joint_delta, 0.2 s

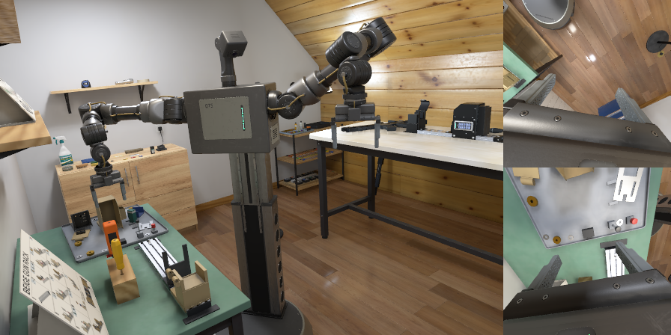R joints 107 79 -121 128 -77 -6 84, 335 -471 1057, 0 1 -100, -80 60 0, 100. L joints -4 123 9 119 -75 30 127, 353 513 1282, 0 0 -100, 0 100 0, 110. Torso joints 899. Base. Camera 1433 560 1527, -91 -33 -27, -31 95 -9

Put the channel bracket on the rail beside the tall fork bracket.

R511592516439460506354500 B500500500
